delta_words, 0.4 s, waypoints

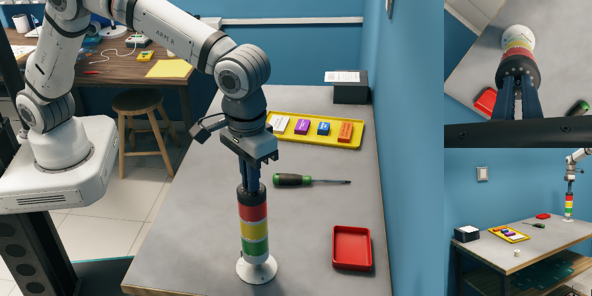R 7 508 617, 0 100 0, -55 0 83, 7. Camera 748, -5 57 82, 100 9 0

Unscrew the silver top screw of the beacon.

R right 0 ccw 52 close 7
